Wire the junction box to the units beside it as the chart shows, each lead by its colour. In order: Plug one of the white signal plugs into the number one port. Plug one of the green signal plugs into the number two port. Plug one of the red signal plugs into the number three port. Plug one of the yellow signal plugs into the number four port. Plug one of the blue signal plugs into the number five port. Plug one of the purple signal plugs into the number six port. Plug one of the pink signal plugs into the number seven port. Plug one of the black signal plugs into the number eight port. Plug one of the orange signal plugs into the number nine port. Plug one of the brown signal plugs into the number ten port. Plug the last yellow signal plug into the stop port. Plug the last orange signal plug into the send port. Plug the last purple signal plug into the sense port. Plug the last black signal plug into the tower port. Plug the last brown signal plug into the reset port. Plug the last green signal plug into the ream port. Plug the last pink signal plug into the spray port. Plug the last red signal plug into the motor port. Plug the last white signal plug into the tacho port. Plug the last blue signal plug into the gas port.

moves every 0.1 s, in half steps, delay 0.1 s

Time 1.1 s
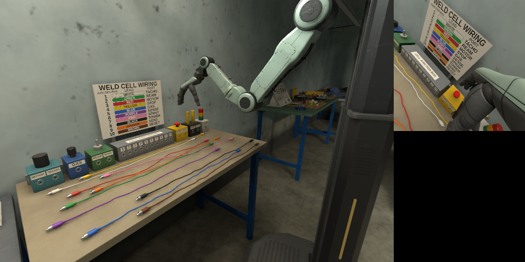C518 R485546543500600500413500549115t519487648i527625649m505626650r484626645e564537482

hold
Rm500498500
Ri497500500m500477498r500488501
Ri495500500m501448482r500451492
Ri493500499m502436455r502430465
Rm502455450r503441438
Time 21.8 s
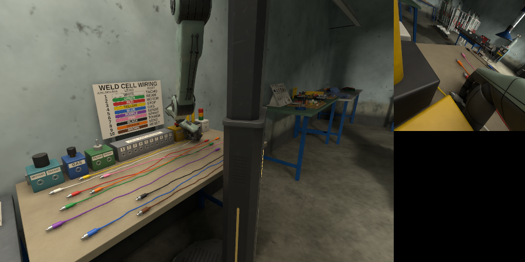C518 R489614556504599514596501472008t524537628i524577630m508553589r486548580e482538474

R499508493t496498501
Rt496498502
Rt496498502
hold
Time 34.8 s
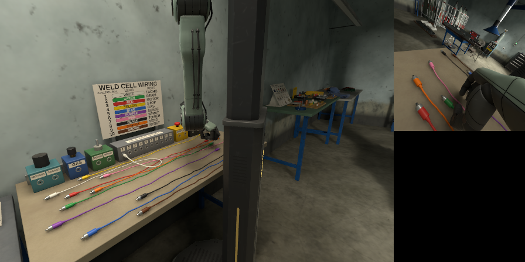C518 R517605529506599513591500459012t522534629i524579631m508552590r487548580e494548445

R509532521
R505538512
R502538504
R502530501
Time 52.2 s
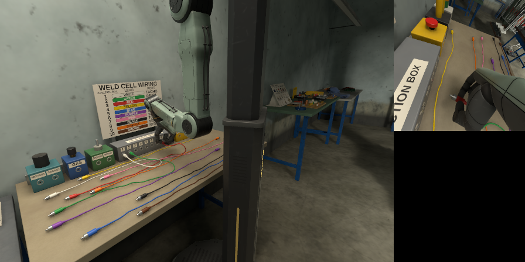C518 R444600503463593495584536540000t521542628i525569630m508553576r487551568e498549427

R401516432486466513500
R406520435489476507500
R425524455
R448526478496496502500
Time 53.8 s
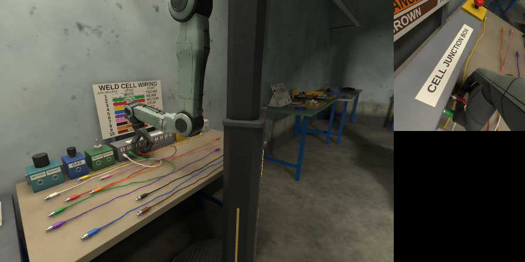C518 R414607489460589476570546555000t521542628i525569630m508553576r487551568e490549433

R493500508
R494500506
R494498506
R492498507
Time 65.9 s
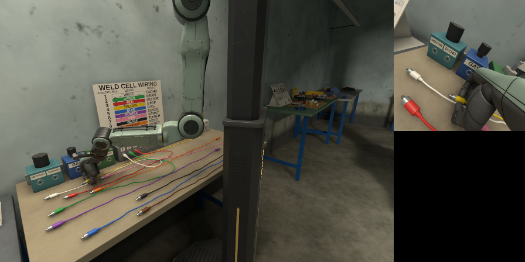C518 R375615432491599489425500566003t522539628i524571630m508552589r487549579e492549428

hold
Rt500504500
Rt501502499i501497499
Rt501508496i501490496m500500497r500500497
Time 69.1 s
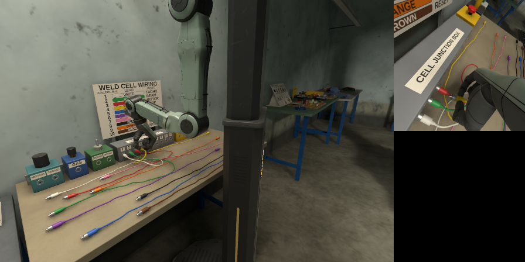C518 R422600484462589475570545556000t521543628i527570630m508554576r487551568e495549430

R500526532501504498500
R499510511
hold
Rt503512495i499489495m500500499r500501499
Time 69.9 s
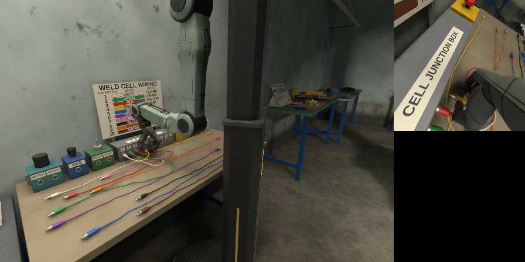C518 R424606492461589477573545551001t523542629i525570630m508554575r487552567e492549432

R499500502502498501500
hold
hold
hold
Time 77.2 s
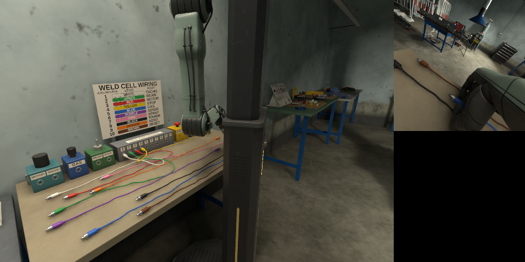C518 R556613503508599511580500440012t522535629i523579631m508552589r487548580e497549430

hold
hold
hold
Rt500500502
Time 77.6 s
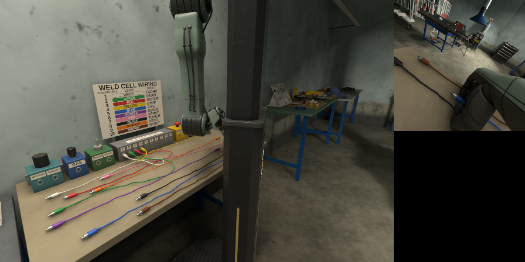C518 R556615503508599512580500440011t522535628i523579631m508552589r487548580e497549430

Rt500501501i500498499
Rt500504501i501495500
Ri501495500
Rt500499501i501495500
Ri500495500
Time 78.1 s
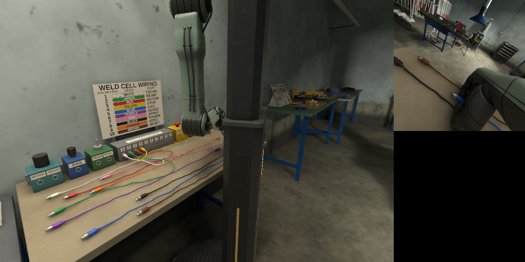C518 R556615503508599512580501440008t522536628i524575631m508552589r487548580e496549430

Ri500495500
Ri500495500
Ri501495500
Ri501494500
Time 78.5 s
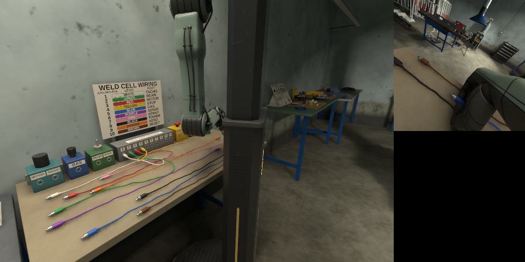C518 R556615503508599512580501440007t522535628i524570631m508552589r487548580e496549430

Ri501494500
Rt500501500i500499499
Rt501508498i501494496m500500498r500500498
Rt501514495i502488492m500500496r500500496
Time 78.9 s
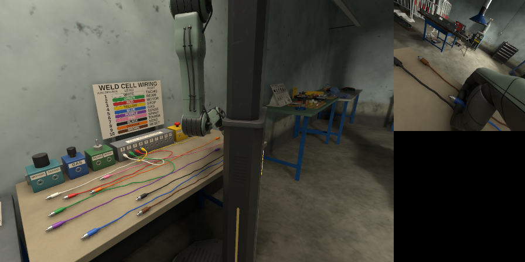C518 R556615503508599512580501440005t522535628i525565632m508552589r487548580e496549430

Rt502517493i503484490
Rt502516493m500500496r500500496
Rt502516493i504484490m500500496r500500497
Rm500500496r500500497
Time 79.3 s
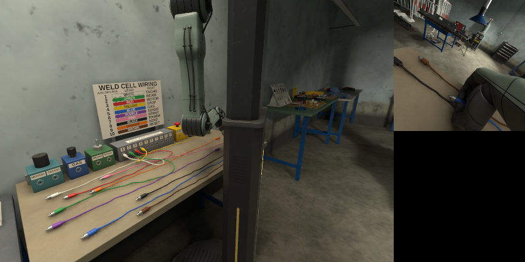C518 R556615503509599512580500440001t522538627i525565630m508553585r487548575e497549430

Rt502516493i503483490m500500496r500501497
hold
Rm500500496r500501497
hold
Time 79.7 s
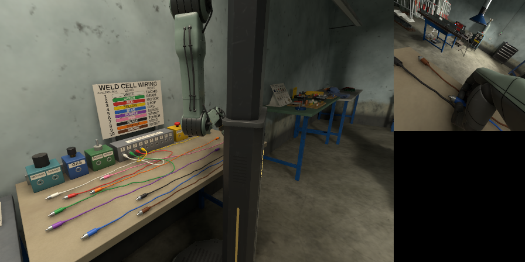C518 R556615503509599512580500440001t522538628i525565631m508553580r487549571e497549430

R499504497t502517493m500501497r500501497
R494484499498498499500
R485458503
R453440510501492503500i503483489r500501499
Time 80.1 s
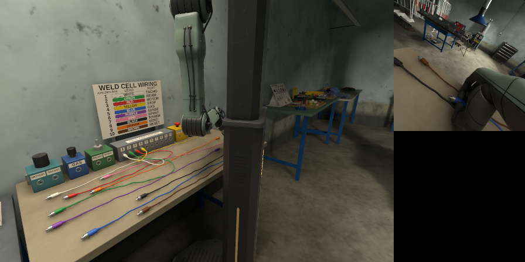C518 R555613503509599511580500440001t521539628i526565631m508554576r487550568e496549430

R419438514501482505500
R396452512503470511500
R387470509504462514500
R383482503503458515500
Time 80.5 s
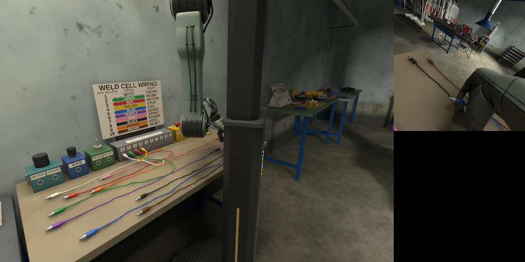C518 R539601506504599514587503451001t521539628i525565631m508554576r487551567e495549424

R381490499502456517500
R380496496502454517500
R381500494501454519500
R381502490499456518500
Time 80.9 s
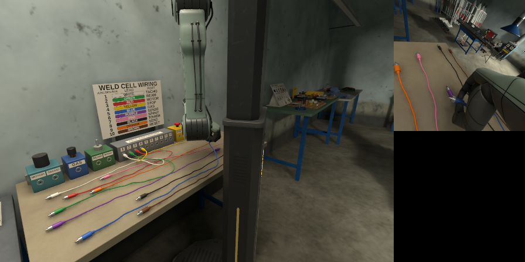C518 R513598505489598514597513482001t521539628i525565631m508554576r487551567e498548414

R382502488497456517500
R382504488496454519500
R381506487494454519500
R381508487493456517500
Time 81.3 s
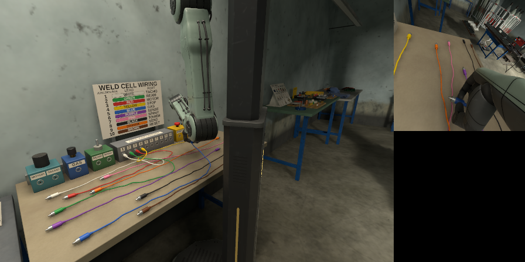C518 R486599503475597506596524515001t520539628i525565631m508554576r487551567e503547411

R380510489493456517500
R379510491493456517500
R380512492491458516500
R380516496491468511500
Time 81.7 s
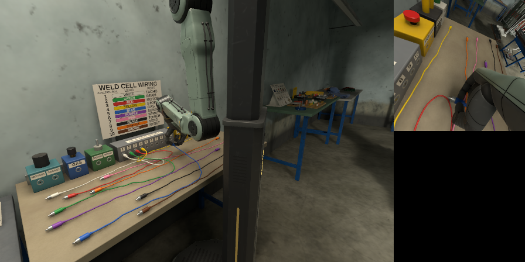C518 R459601499466594491583534543001t520539628i525565631m508554576r487551567e504548417

R384520501493478508500
R408522508496488507500
R436522512
R468512507
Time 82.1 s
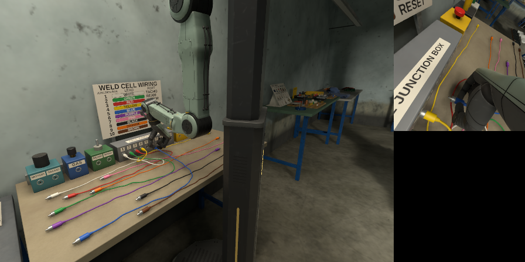C518 R435605499464591481573541555001t520539628i525565631m508554576r487551567e497549428

R492502502
hold
hold
hold
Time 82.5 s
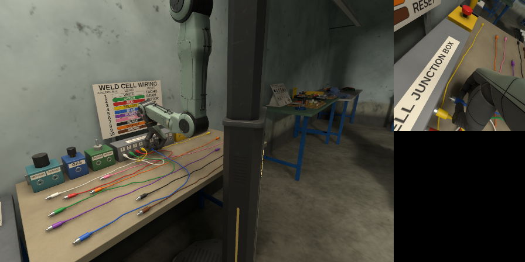C518 R431607500463591480572542555001t520539628i525565631m508554576r487551567e494549430

hold
R493500508498504499500
R485500514498508496500
R484500516498506496500
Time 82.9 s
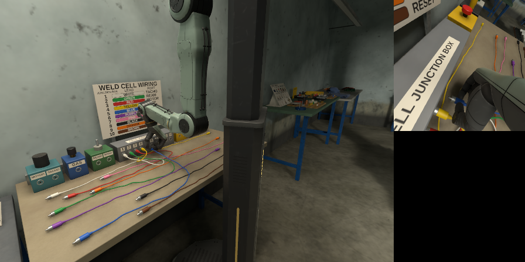C518 R431607500463591480573542554001t520539628i525565631m508554576r487551567e493549431

R485500514
R489500512
R490500510
R491498508
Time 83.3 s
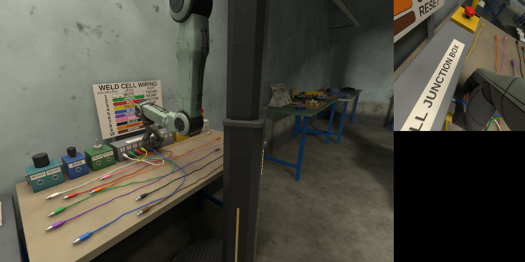C518 R427607503464591480575541552001t520539628i525565631m508554576r487551567e489549435

R489498512
R485500514
R483500513
R482498515
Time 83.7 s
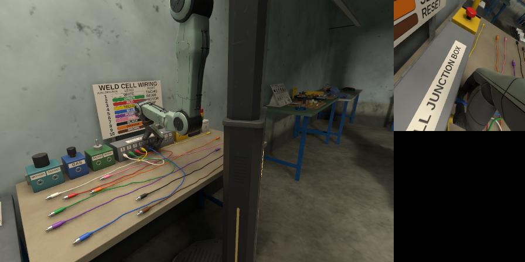C518 R427607504464591480575541552001t519539628i525565631m508554576r487551567e488548437

R482498515
hold
hold
R493498505
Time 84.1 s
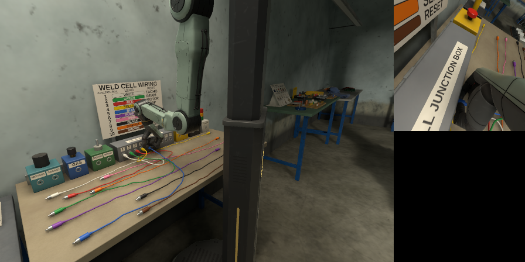C518 R426607505464591480575541552001t518539628i525565631m508554576r487551567e487548438

R498498499
R500500496
R503500495
R503500495
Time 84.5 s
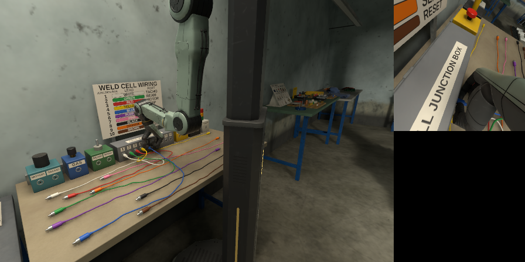C518 R426607505463591481575541552001t520539628i525565631m508554576r487551567e488549436

hold
hold
R501500498t502509496i502491495
R498500499t499500500i500499500
Rt500499500i500501500
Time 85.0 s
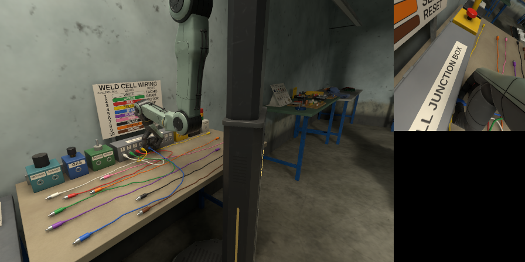C518 R426607505463591480575541552001t520539628i525565631m508554576r487551567e488549436

hold
R498502499t501499499i500500499
R500498500t501498499i500500499
R506474494t500494500i499504499m500500501r500500501
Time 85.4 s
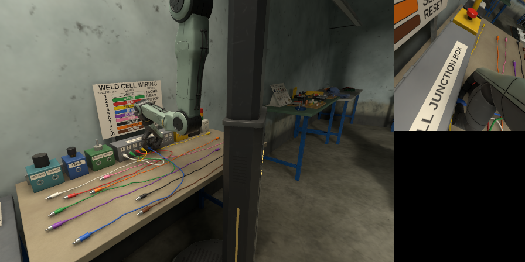C518 R426607505464591480575541552004t520537628i525567631m508554576r487551567e488548437

R511452481500498500500t501492501i498512499m500499506r500498506
R500444443501490498500t501495501i498513498m500500507r500497508
R487450405505480496500t502500501i499508500m500500507r500497508
R478464393507468495500t501503500i500501500m500500507r500499506
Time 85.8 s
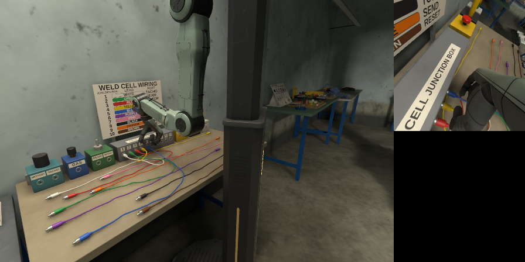C518 R426597496465592480572540556018t521530629i523580630m508553582r487549574e490549434

R474480393506460494500m500499506r500500504
R471490398506458494500t500503500i500498500
R470494403507458495500
R471496405509458496500m500500501r500500501
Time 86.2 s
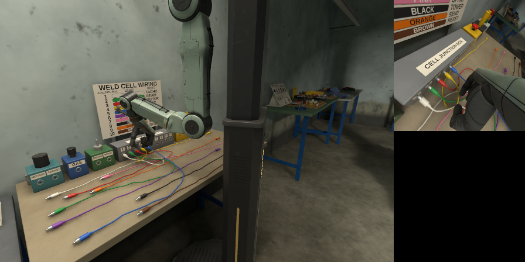C518 R421592473476595478555532577013t522533629i523579630m508552589r487548579e498549428

R471498405508458498500
R469500404507458499500
R469500404507458499500
R469502404507460499500
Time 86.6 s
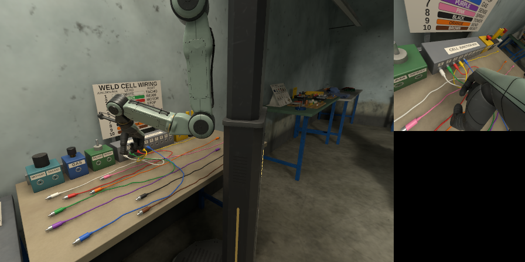C518 R415592452485597480528524593012t522534629i523578630m508552590r487548580e503549428

R469504402509458500500
R466504398508456502500
R464506394508456502500
R463506391510454503500
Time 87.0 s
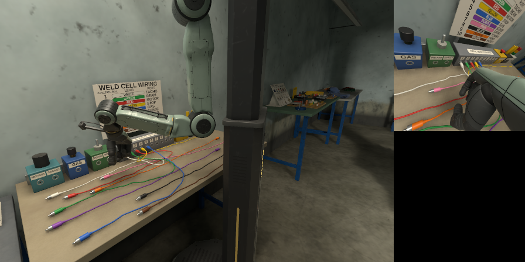C518 R409593430490598484498516599012t522534629i523578630m508552590r487548580e502549430

R462508389509450505500
R461510386508450507500
R461512383507452508500
R461514383507454508500
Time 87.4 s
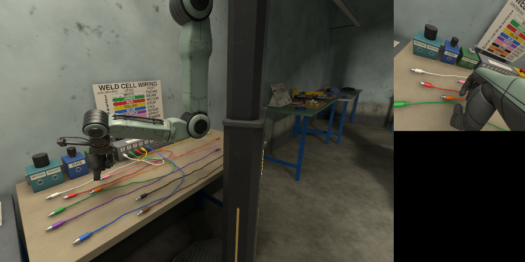C518 R401594406492599490462506592012t522534629i523578630m508552590r487548580e496549428

R461518383505460507500
R461526383503470506500
R466532398502480504500
R476536429499490502500
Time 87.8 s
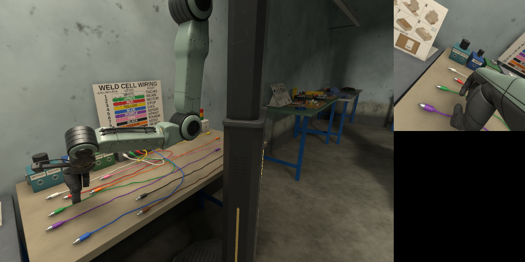C518 R392599381489599493439499579012t522534629i523578630m508552590r487548580e487548421

R486530460
R496514484
hold
R502500501
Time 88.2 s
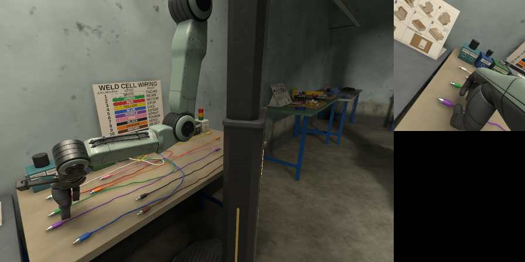C518 R390604373489599492437499578012t522534629i523578630m508552590r487548580e482547415

hold
R494504494
R485512487500502500500
R479524484500504500500
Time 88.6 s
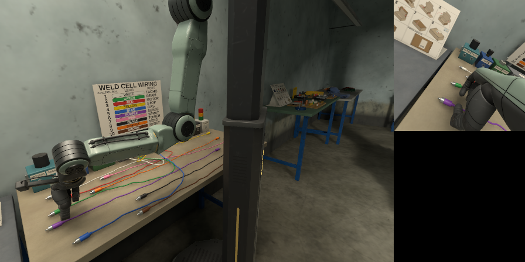C518 R389605372489599492437500578012t522534629i523578630m508552590r487548580e482547415

R483536486
R489540491500502500500
R496536495
R500528500
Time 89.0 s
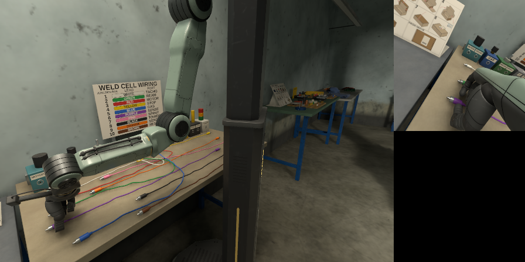C518 R386613370489599492439500579012t522534629i523578630m508552590r487548580e477546411

hold
hold
hold
Rt500502500i500497500
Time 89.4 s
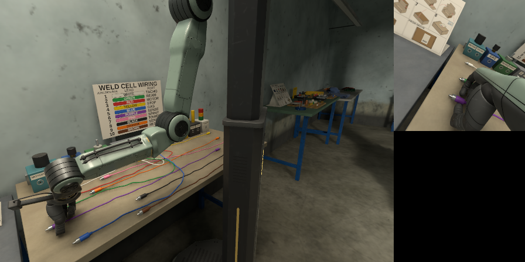C518 R386615370489599492439500579011t522535628i523578630m508552590r487548580e477546410

Rt500503500i500495500
hold
Rt500503501i500496501
Ri500496501
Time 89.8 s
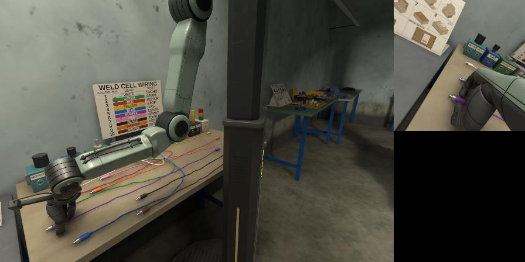C518 R386615370489599492439500579007t522537628i524574630m508552590r487548580e477546411

Rt500502501i500496501
Rt500502500i501495500
Rt500503500i501495500
Rt500501499i500498499
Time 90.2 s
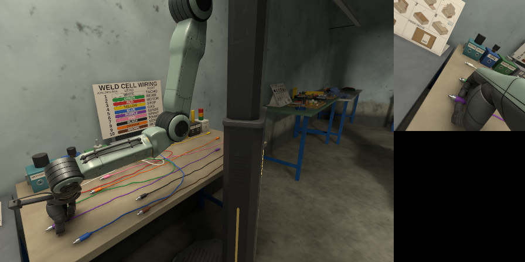C518 R386615370489599492439500579003t522539629i524570631m508552590r487548580e477546411

Rt501507496i501493495m500500497r500501497
Rt502513493i503487492m500500496r500500496
Rt502515493i503486492
Rt502515494i502486493m500500496r500500497
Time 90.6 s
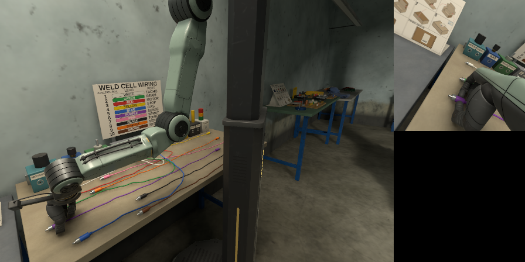C518 R386615370489599492439500579000t522541627i526568629m508552586r487549576e477546411

R500502500m500500496r500500497
Rm500500496r500500497
Rm500500496r500501497
Rm500500496r500501497
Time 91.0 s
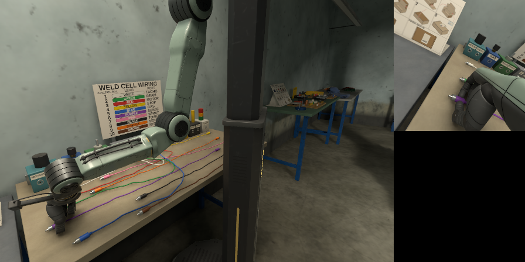C518 R386615370489599492439500579000t522541627i525568629m508552582r487549573e477546410

R502492504
R507470511m500501497r500501497
R517446530498504499500
R533436560497512498500
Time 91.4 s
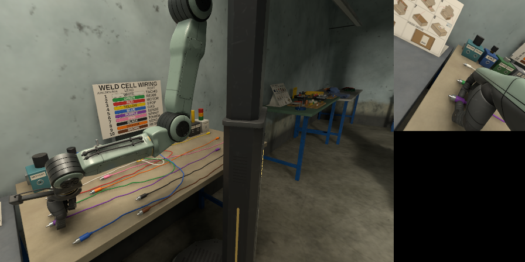C518 R387611371489599492439500579000t522541627i525568630m508553577r487550569e478546412

R545438583496520495500i503486492m500501499r500502498
R551448596494530494500
R553460601493538492500
R553472604492542491500
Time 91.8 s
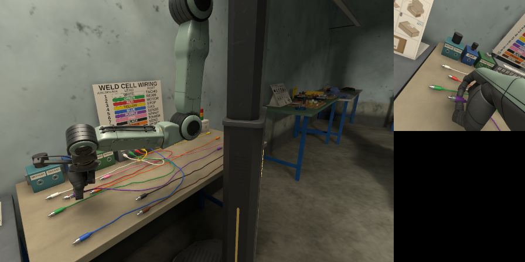C518 R398597393491599488458507591000t521542627i529568630m508554576r487552567e489549424

R553478606491544492500
R552482608491544492500
R552486608490544494500
R552490608489544496500t504514493i498486492
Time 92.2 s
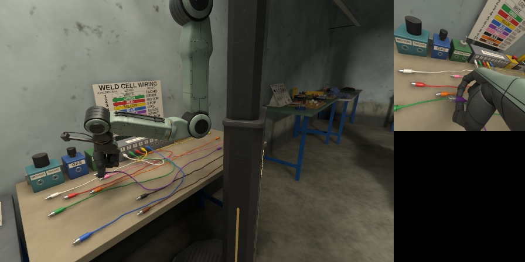C518 R408593413491598483486516598000t521542627i529568630m508554576r487552567e497549429

R549494604489542496500
R545496599490540497500
R540498592492538498500t505515493i497486491
R537502588494536499500
